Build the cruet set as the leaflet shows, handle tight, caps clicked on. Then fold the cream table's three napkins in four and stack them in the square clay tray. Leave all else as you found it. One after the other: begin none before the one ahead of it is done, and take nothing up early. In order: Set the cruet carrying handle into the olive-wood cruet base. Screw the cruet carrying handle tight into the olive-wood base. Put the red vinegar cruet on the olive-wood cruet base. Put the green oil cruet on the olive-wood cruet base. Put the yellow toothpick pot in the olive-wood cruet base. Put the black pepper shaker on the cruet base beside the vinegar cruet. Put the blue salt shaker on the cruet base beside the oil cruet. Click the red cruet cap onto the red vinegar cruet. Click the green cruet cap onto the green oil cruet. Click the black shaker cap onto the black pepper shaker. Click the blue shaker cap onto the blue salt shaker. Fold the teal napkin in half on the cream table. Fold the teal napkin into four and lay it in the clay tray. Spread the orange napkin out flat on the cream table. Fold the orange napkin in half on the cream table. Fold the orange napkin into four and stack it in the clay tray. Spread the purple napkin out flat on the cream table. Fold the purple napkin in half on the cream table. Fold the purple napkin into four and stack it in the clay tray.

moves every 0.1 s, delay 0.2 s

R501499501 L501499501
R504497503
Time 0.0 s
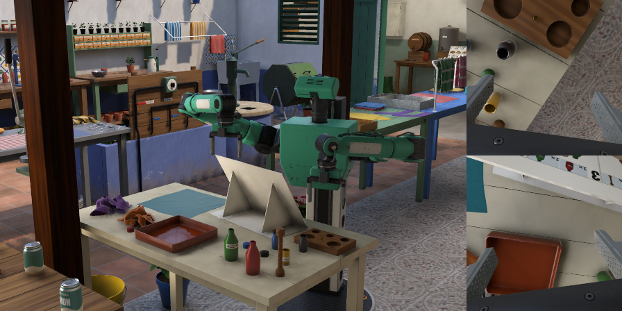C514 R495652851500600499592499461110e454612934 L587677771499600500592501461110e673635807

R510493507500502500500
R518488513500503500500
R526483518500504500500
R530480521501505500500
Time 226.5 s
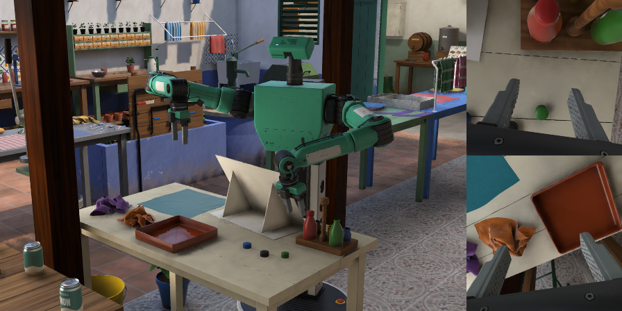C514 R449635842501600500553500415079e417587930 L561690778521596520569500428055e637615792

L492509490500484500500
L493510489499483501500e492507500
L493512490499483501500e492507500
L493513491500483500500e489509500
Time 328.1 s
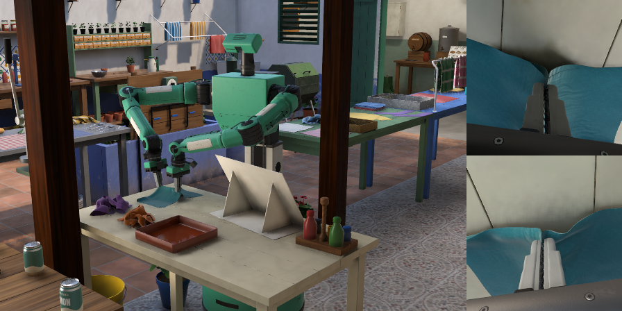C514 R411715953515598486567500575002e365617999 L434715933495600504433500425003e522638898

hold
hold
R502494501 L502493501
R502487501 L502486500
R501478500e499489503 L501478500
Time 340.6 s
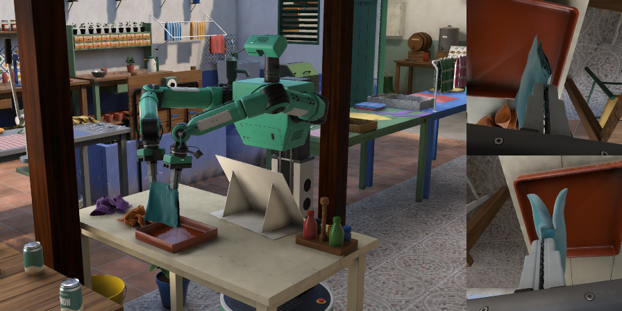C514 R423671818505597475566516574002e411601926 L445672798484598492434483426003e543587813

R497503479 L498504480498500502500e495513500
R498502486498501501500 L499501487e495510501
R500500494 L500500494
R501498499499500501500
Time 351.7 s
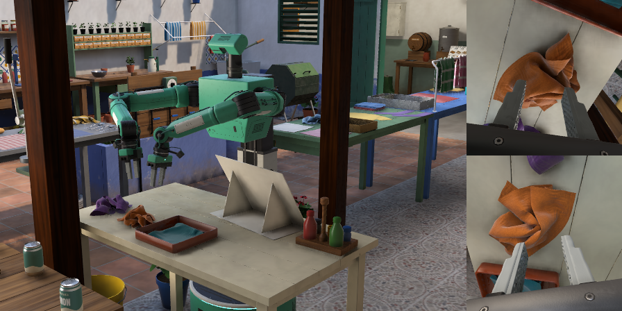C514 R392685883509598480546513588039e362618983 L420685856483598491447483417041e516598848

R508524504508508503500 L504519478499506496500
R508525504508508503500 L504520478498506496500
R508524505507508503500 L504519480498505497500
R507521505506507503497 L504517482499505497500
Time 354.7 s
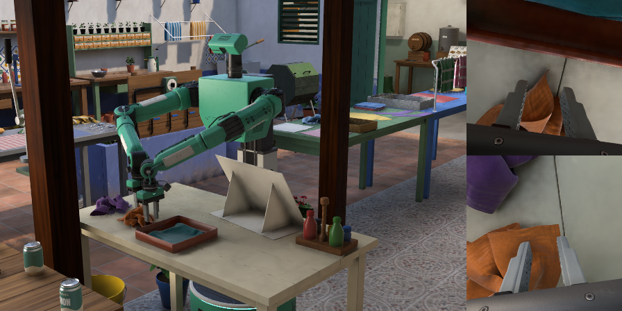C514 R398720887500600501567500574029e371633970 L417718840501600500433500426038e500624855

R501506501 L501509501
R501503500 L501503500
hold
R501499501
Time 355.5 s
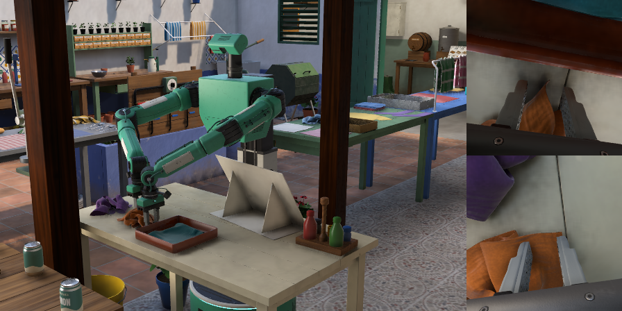C514 R398725887500600500567500574029e372636970 L417725840501600500433500426038e499628857

R501503500 L501502501
R501502501 L501502501
R501502501 L501502501
R501503501 L501502501
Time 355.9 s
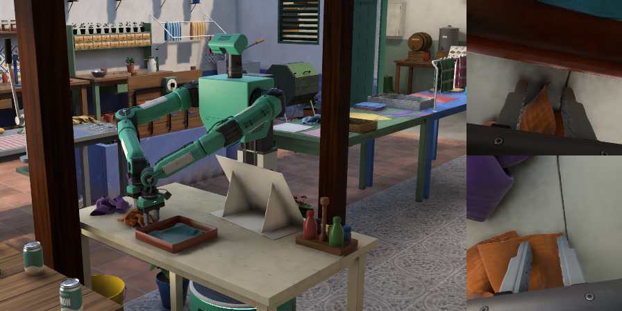C514 R398726887500600500567500574029e372636969 L417726840501600500433500426038e499629857

L501503501
R500503501500500500490 L501503501500500500487
hold
L501502501
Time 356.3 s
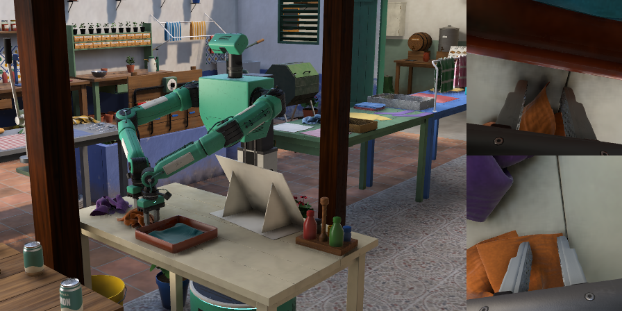C514 R398726887500600500567500574029e372636969 L417726840500600499433499426035e498629857

R501502502501500499497 L501501501
hold
R501503502 L501502501
R501503502500500500492 L501502501500500500490
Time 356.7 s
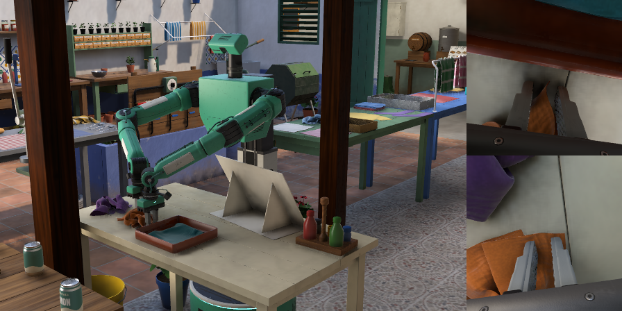C514 R398726887500600500567500574017e372636969 L416726840500600499433499426025e499629857

L501502501500500500490
R501502502 L501502501501500499490
L501502501500500499497
R501503502 L501502501500500500500
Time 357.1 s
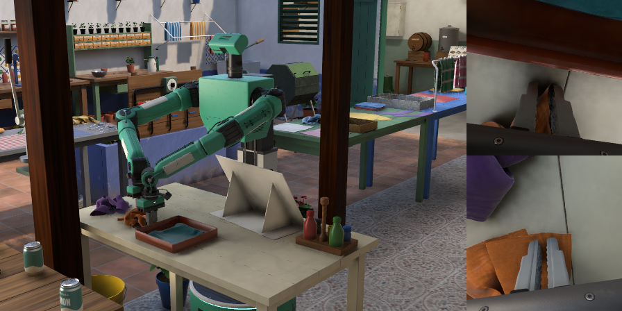C514 R398726887500600499567501574008e372636970 L416726840500600499433499426015e499630857

hold
R501502502501500499495 L502502502500500500494
L502502502500500499494
R501503502 L502502502500500499495
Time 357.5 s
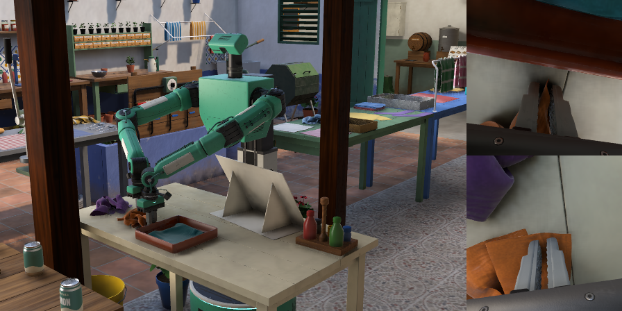C514 R398726887500600499567501574008e372636970 L416726840499600499433499425004e499630857

hold
hold
R501502502
hold
R501503502
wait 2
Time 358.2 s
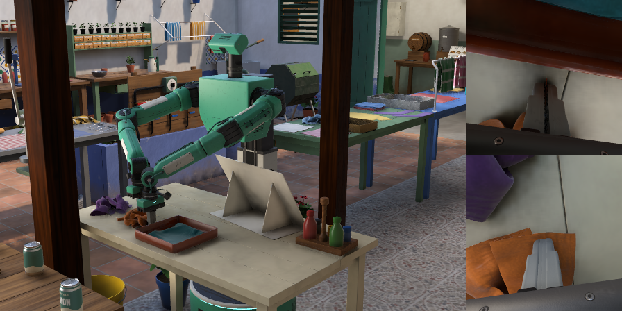C514 R398726887500600500567500574000e372637970 L416726840500600499433499425002e499630857

hold
R501502502
hold
R501503502
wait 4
R501502502
hold
R501503501
hold
hold
hold
R501502502
hold
hold
R501503501
hold
hold
hold
R501502502
L501503501
hold
R500503501 L502502501
hold
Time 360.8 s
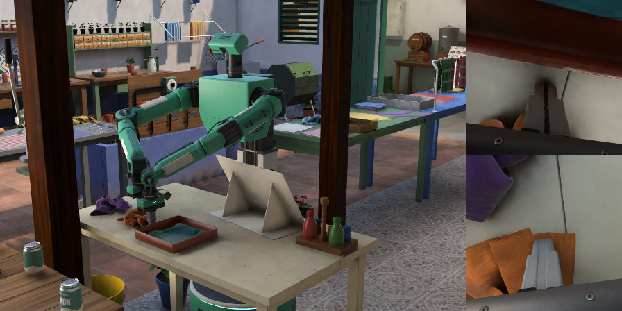C514 R398726887500600500567500574000e372637970 L416726840500600499433500425002e498630857

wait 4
R501502501
L501503501
hold
L502502501
R500503501
hold
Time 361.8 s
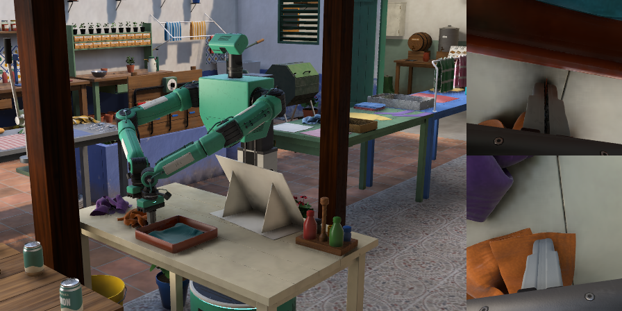C514 R398726887500600500567500574000e372637969 L416726840500600499433499425002e498630857

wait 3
R501502502 L501503501
hold
R500503501
L502502501
hold
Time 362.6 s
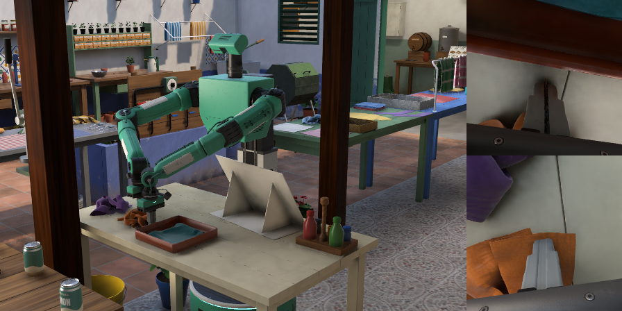C514 R398726887500600500567500574000e372637970 L416726840500600499433499425002e498630857

hold
R500501502 L502501501
R500500502 L502499501
R500497503 L501497501
R500494504 L501494501
R500490505 L501489501
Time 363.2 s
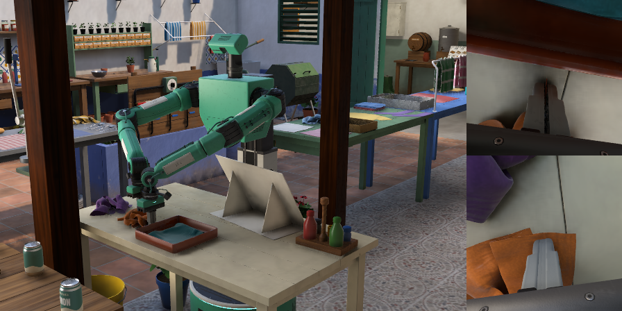C514 R398726887500600500567500574000e372637970 L416726840500600499433500425002e499630857

R500486506 L502485501
R499483508 L501483501
R499482508 L501481500
R499482508 L500481501
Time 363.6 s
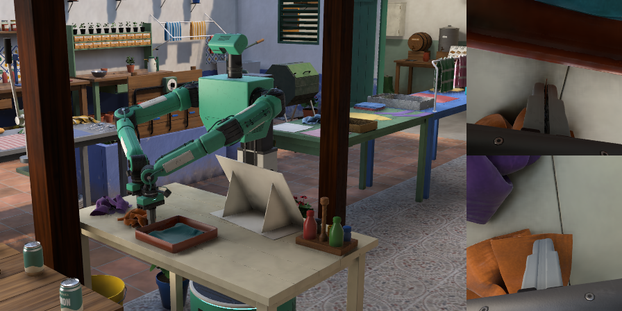C514 R397723889500600500567500574000e370635972 L417723840500600499433500425002e500627856

R499483508 L501482500
R500488505 L501488501
hold
hold
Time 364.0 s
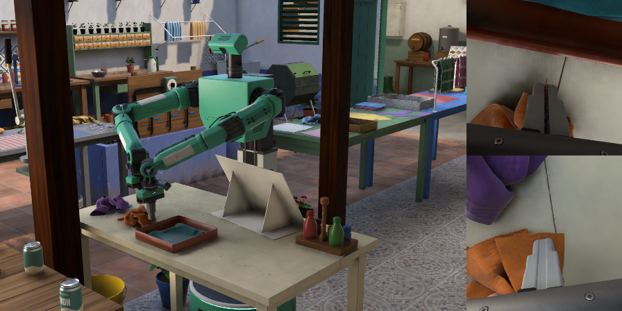C514 R397716891500600500567500574000e367631975 L416716840500600499433500426002e501623855

hold
hold
R502501500500501500508
R503503498500501501516
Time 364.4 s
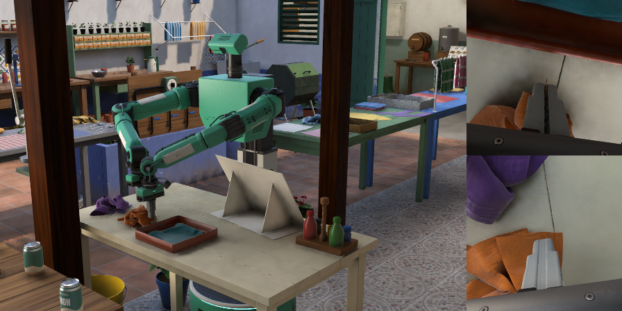C514 R396715892501600500567500574000e367630976 L416714840500600499433500425002e501623854

R504505495500502501500
R505506494500503500512
R505508493500503500500
R505508493500503500504
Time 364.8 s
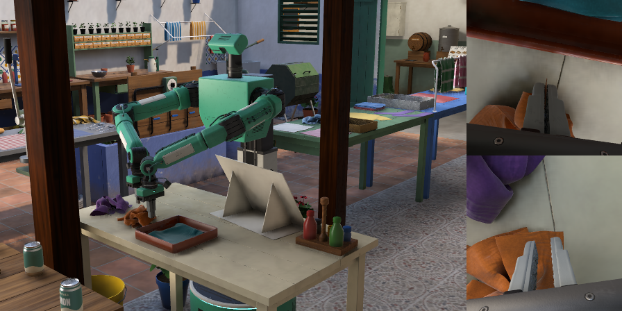C514 R397716891500600500568500573016e368631974 L416714840500600499433500425002e502623854

R504510495500503501500
R503511497
R502511499
R501509500499500500500
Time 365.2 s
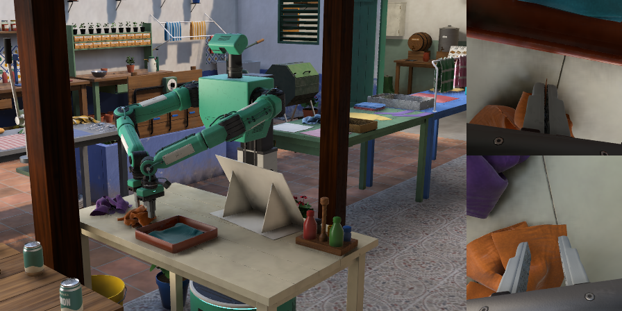C514 R399720888500600500571500570032e371633971 L416714840500600499433500425002e502623854

R500507500
R500505501
hold
hold
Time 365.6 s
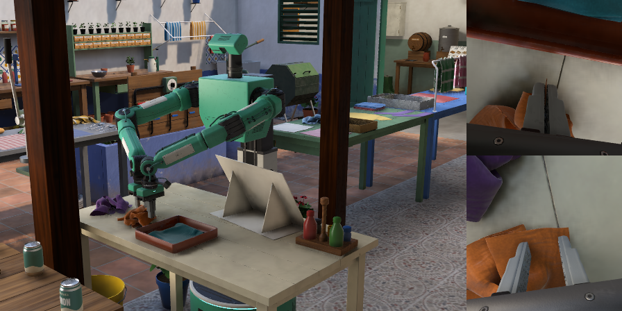C514 R399724888500600500572500570032e372636970 L416714840500600499433500425002e502623854

hold
R501500501
R501501501
R501503501
R501503500
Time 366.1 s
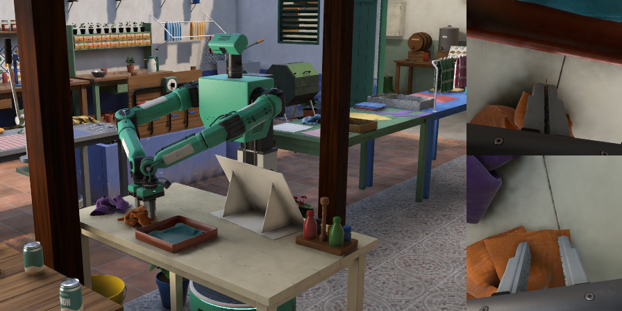C514 R399725888500600500572500570032e372636970 L417714840500600499433500425002e502623854

R501503500
R501503501
hold
hold
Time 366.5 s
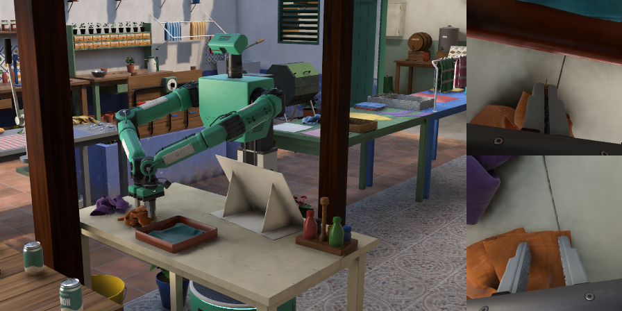C514 R399726887499600500572501570032e372637970 L417714840500600499433500425002e501623854

R500503501500500499493
hold
hold
hold
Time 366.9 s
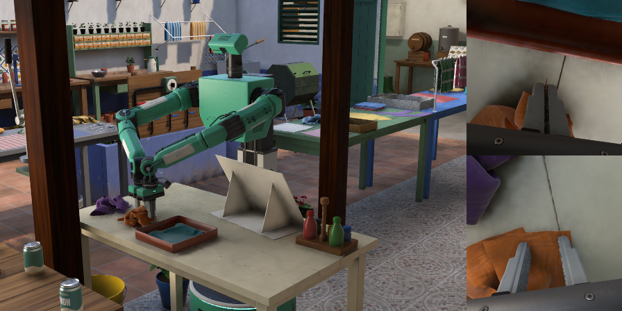C514 R399726887499600499572501570026e372637970 L417714840500600499433500425002e501623855

R501502502501500500496
hold
R502503502
hold
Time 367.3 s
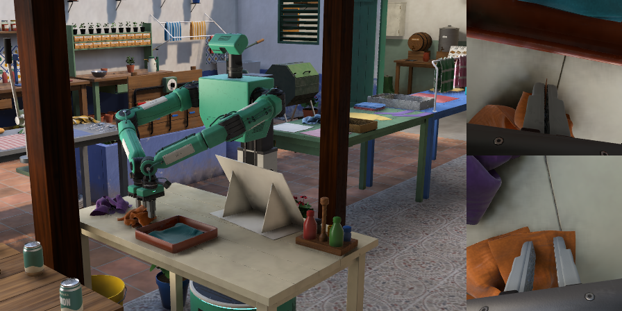C514 R399726887499600499572501570022e372637970 L417714840500600499433500425002e501623854

R502503502500500499494
hold
R501502502501500499500
R501503502
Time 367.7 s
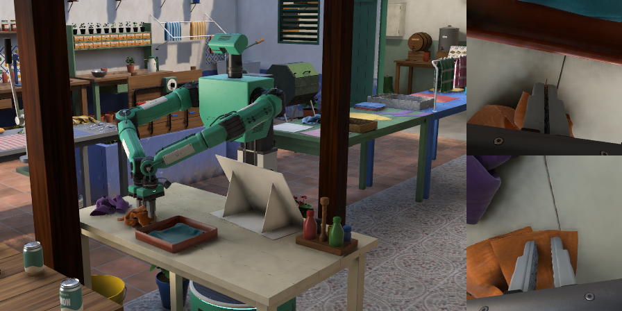C514 R399726887499600499572501570016e372637970 L417714840500600499433500425002e501623854

R501503501501500499495
hold
hold
hold
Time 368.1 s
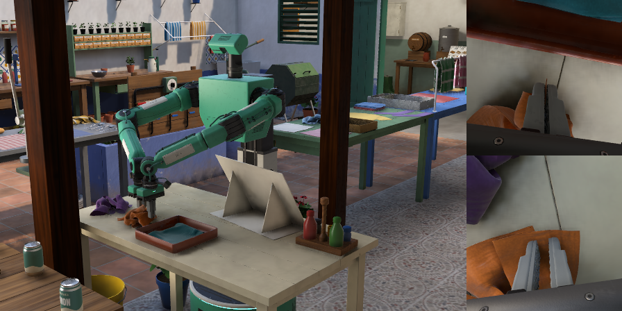C514 R399726887499600500572501570011e372637970 L417714840500600499433500425002e501623854

R502502502500500500494
R502503502500500500494
hold
hold
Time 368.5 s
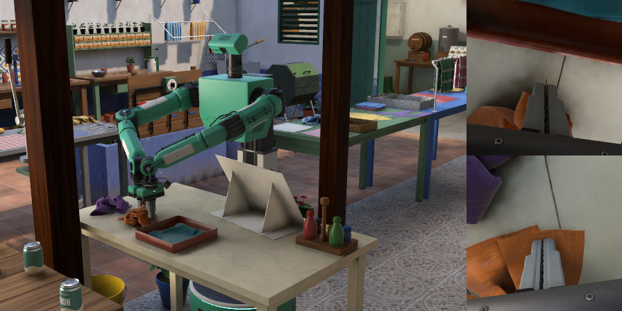C514 R399726887499600500572501570001e372637970 L417714840500600499433500425002e501623854

R501502502
hold
R501503502
hold
hold
hold
hold
hold
hold
hold
hold
hold
hold
R501502502
hold
R501503502
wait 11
R501502502
hold
R501503502
hold
hold
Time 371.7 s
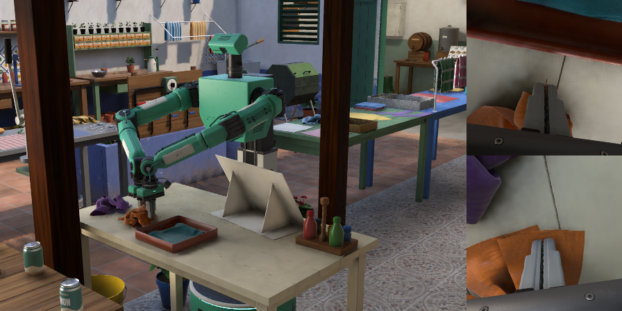C514 R399726887499600500572501570001e372637970 L417714840500600499433500425002e501623854

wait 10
R501502502
hold
R501503502
hold
hold
hold
hold
hold
R501497501500500500507
R501494502500499499512
R501491502500496499500
R503490502501491499504
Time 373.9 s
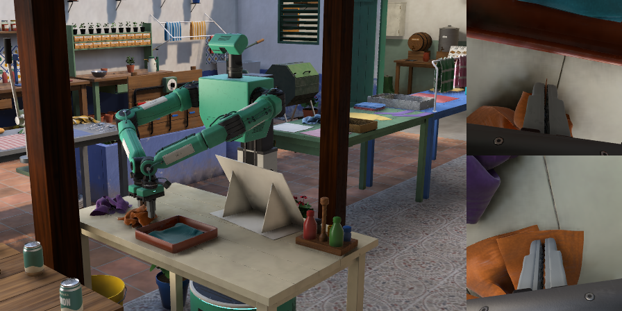C514 R399726887499600499572501570013e372637970 L417714840500600499433500425002e501623854

R505489502501486500500
R505490502500483500505
R505490502500482500500
R505490502500482499504
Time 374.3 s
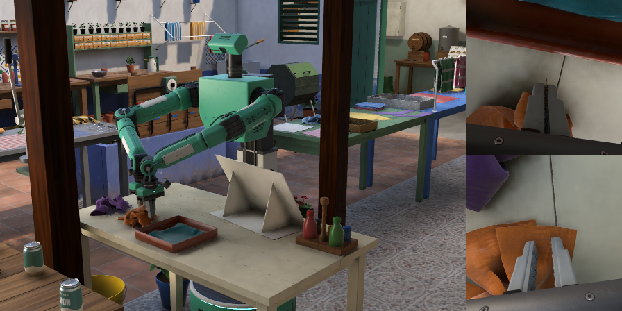C514 R400722888500600500560500580022e371635970 L417714840500600499433500425002e502623854

R505490502500482499500
R505491502500482500504
R505491502500482500500
R505492501500482500500
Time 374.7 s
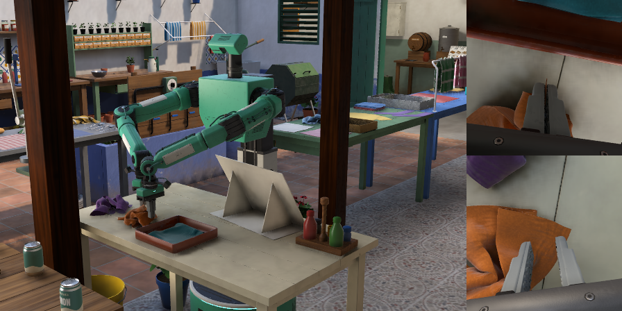C514 R402718889501600500537499593030e371633971 L417714840500600499433500425002e502623854

R504494501500482500500
R504497501500482500503
R503498501500482499500
R503497500500482499500
